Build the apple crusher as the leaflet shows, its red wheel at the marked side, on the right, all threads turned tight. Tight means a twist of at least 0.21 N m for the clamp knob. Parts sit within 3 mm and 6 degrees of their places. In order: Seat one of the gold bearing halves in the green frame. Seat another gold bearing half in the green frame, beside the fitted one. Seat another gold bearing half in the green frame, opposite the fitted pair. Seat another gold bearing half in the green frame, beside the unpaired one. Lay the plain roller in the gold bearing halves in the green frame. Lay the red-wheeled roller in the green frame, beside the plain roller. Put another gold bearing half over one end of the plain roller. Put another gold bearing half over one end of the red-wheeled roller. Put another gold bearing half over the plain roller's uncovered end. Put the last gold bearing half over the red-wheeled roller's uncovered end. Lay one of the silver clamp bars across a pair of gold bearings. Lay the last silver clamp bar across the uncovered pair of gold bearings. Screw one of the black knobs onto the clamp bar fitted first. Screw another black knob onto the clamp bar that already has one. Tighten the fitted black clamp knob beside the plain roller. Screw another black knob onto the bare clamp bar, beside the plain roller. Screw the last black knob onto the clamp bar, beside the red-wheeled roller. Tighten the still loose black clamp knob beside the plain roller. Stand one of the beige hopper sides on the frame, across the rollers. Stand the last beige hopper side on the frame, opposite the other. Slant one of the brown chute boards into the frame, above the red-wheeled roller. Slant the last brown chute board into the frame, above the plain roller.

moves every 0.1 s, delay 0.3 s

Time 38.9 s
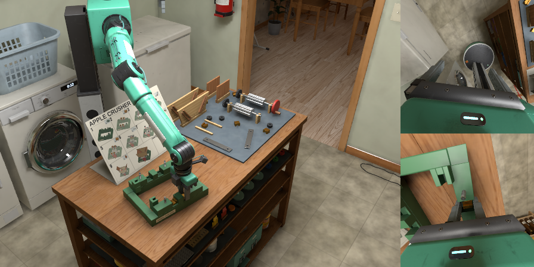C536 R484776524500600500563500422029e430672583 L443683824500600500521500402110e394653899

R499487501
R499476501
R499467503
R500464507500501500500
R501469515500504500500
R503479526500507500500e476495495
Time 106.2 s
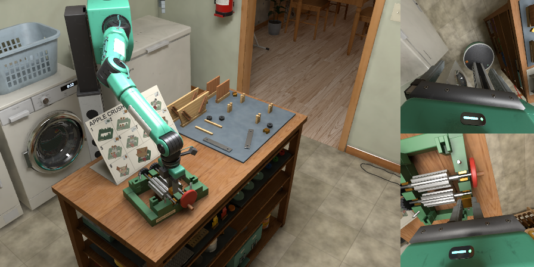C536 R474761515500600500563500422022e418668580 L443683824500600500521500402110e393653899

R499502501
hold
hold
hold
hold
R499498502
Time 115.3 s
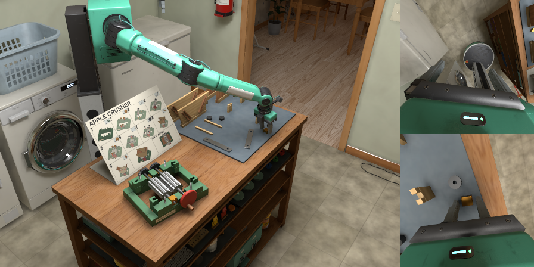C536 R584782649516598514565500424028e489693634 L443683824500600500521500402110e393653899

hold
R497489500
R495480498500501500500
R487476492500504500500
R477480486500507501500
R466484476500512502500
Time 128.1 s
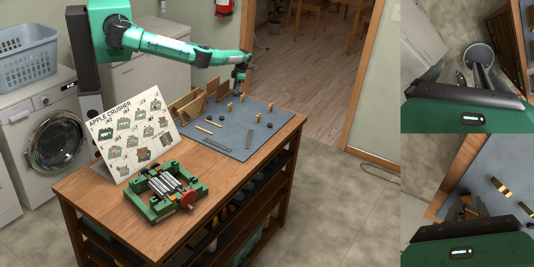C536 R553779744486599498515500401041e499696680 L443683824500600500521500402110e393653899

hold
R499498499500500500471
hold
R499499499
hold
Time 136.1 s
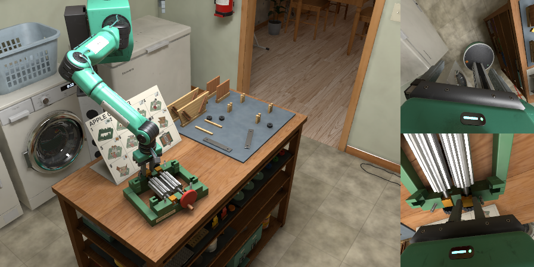C536 R445768550491599510422500437026e381662582 L443683824500600500521500402110e394653899

R499503501
R499503501
hold
R499498501
hold
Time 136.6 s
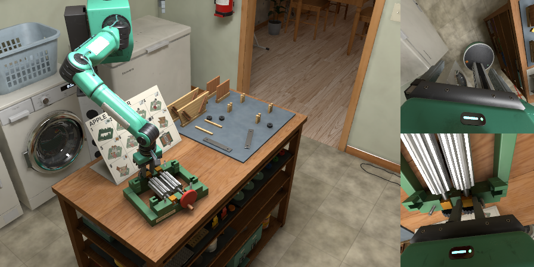C536 R445770550491599510422500437026e382663582 L443683824500600500521500402110e394653899

hold
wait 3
R499499500500500500510
R499499500500500500506
hold
hold
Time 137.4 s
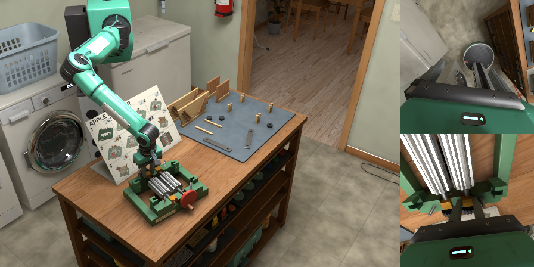C536 R445770550491599510422500437036e382663582 L443683824500600500521500402110e394653899

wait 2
R498489501
R499478501
R500470504500499500500
R503469510500498500500
R508475520500495499500e490494503
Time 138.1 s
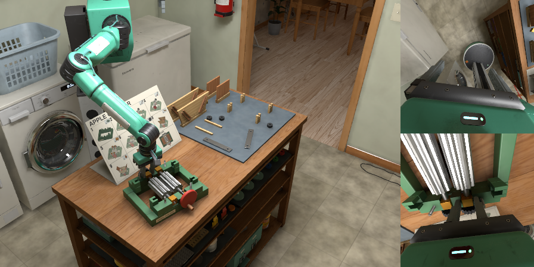C536 R445767550491599510422499437032e380662582 L443683824500600500521500402110e394653899

R513484530500493499500e494496502
R519492542500490498500e501498500
R522496551501488498500e505498499
R525497557501486498500e512501497
R526497558500486498512e516502496
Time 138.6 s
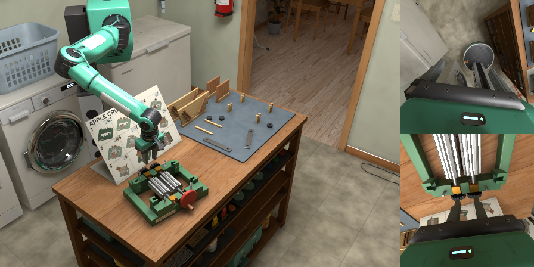C536 R450756560492599509427500431032e377658583 L443683824500600500522500402110e394653899

R526497558500486498500e520504495
R525498558501486498500
R526497558501486498500
R525497558500487498500
R524497559500486498500e536510496
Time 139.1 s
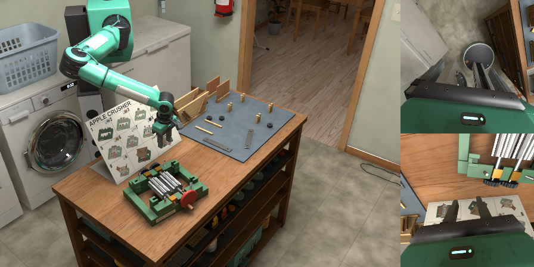C536 R464755589493599507447502415044e386659581 L443683824500600500522500402110e394653899

R523497558500486498500e538513497
R523497558500486498500
R522497559501486498500
R521498560501486498500
R520497560500486498500
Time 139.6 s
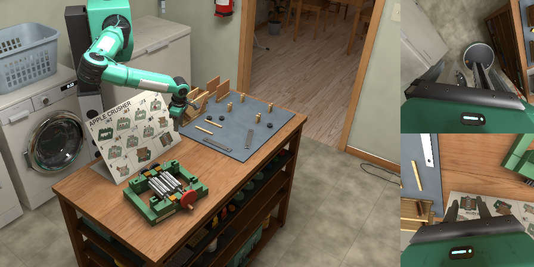C536 R478754619495600505470503405044e406664579 L443683824500600500521500402110e394653899

R519497559500486498500
R518497560500486498500
R517498560500486499500
R517497561500486499500e562513527
R517497560499486498500e561510532
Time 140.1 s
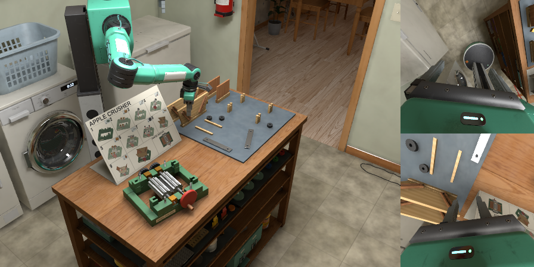C536 R490753650497600504495504400044e434670584 L443683824500600500521500402110e394653899

R516497561499486498500
R514497561500486499500
R513497561500486499500
R513497562500486498500e550508549
R512498561500486498500e546504552
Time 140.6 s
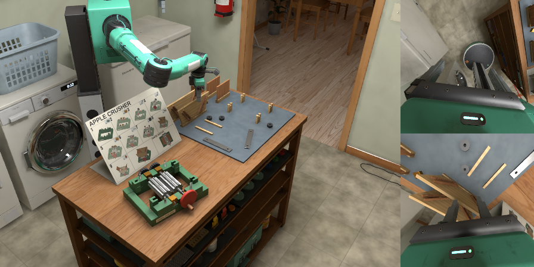C536 R499752682498600502521502402044e465677601 L443683824500600500521500402110e394653899

R510499557499487499500
R508502551499488499500
R506512539500491499500
R504521527501494499500
R501528514
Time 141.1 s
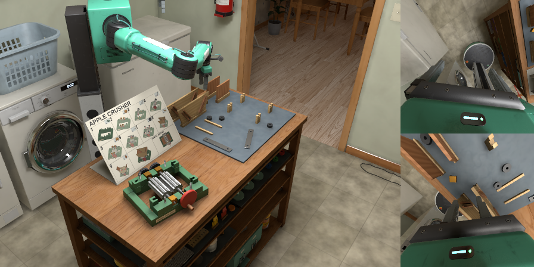C536 R506751714499600500544500410044e488680627 L443683824500600500521500402110e393653899

R499532505
R500532500500499500500
R499530499
R499526499
R499520499e500507504
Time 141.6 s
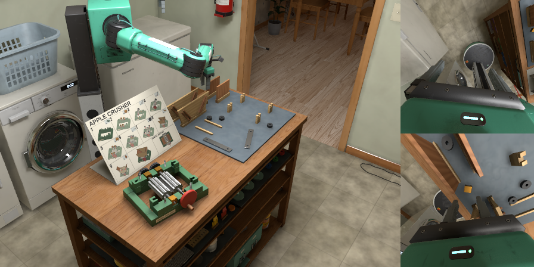C536 R508764724500600500551500414044e491688636 L443683824500600500521500402110e393653899

R499510499
hold
R499499499
hold
hold
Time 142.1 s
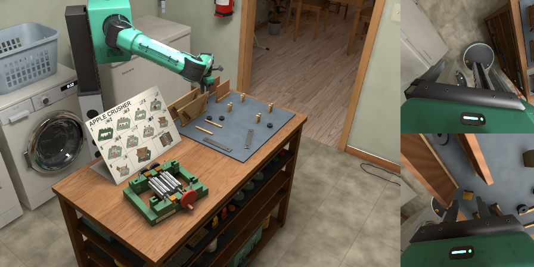C536 R508775724500600500552500414044e491691637 L443683824500600500521500402110e393653899

hold
R499500499
R499500498
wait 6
R499501499499496501503
R499505499497491502500
R499509500497490503500
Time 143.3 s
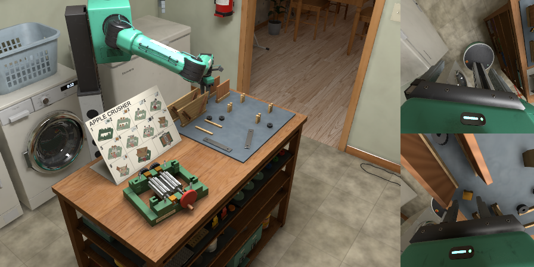C536 R508775724500600500552500414044e491692637 L443683824500600500521500402110e393653899

R498512500498493502500
R499514499499496501500
R499513499
R499508499
hold
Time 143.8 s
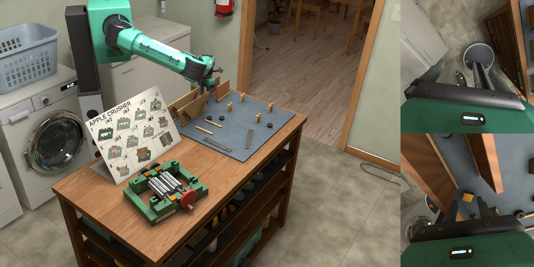C536 R508779724496600495562499421047e492693641 L443684824500600500521500402110e393653899

hold
R499499500500500500465
hold
hold
hold
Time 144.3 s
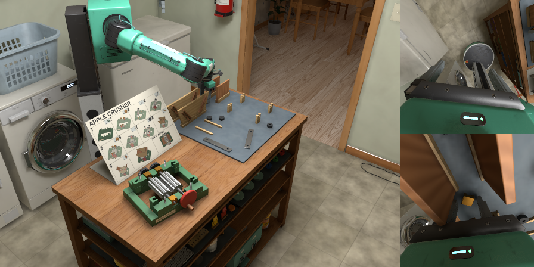C536 R508782724496600495562499422047e492695641 L443683824500600500521500402110e393653899

hold
hold
R499496499
R498492499
R499488499
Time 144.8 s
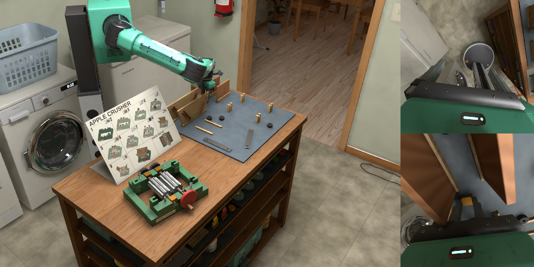C536 R508782724496600495562499422026e492695641 L443683824500600500521500402110e393653899

R499487499500501500520
R499488499501504499500
R499490499502507498500
R500492499503509497500
R500493499503508497500
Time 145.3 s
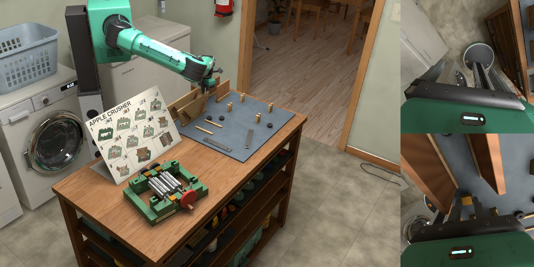C536 R508777724496600496561499420047e492692640 L443683824500600500521500402110e393653899

R500496499502505499500
hold
hold
hold
hold
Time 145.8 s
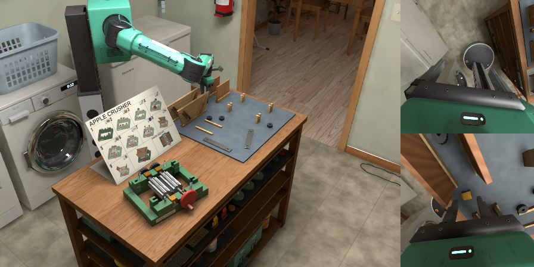C536 R508775724499600500552500414046e491692637 L443683824500600500521500402110e393653899

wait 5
R498502500499495501492
R497505501497491502500
R497509501497491502500
R498512501498493502500
R498514500499496501500
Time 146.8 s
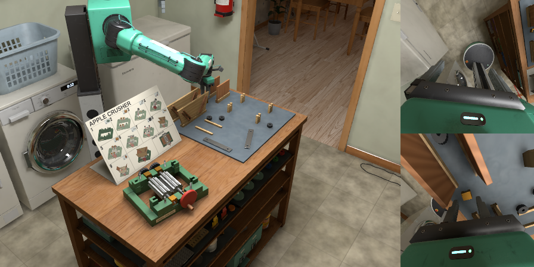C536 R508776724498600498556500417038e491692638 L443683824500600500521500402110e393653899

R499513500
R499508499
hold
R499500499
R499500499500500500474
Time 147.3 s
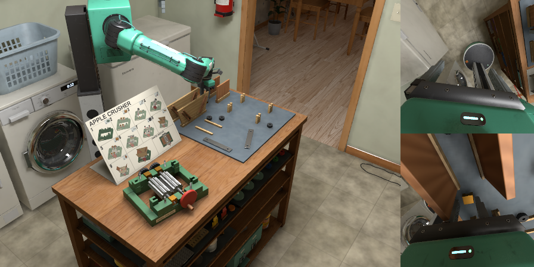C536 R507782724496600495562499422038e492695641 L443684824500600500521500402110e393653899

hold
hold
hold
hold
hold
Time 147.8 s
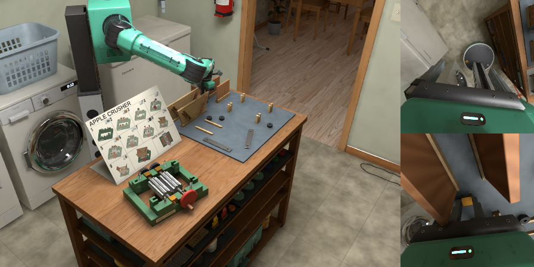C536 R507783724496600495562499422026e492695641 L443683824500600500521500402110e393653899

R499489500e503492501
R499477500
R500464499
R499458499
R499453499
R499453499
R499453497
